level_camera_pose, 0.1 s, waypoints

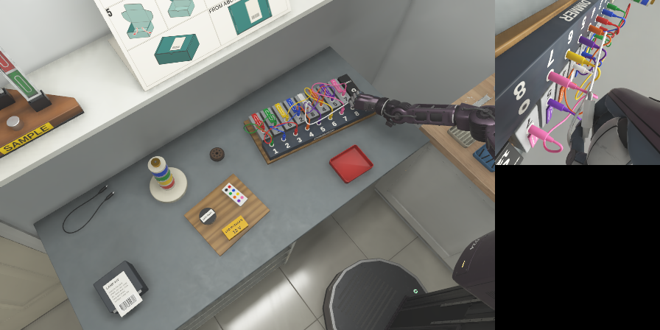R 391 1151 831, -18 38 91, -98 0 -20, 0, tips 14 36 90, 16 41 91, 5 38 52, -8 37 47, -19 35 42. Base. Camera 1261, -2 91 42, 100 2 0
R598788458482538591402500480000t500500500i500500500m500500500r500500500l500500500 B500500500

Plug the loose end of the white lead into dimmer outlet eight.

R598792457481537591402500480000t505522482i506479479r500499500l500500501
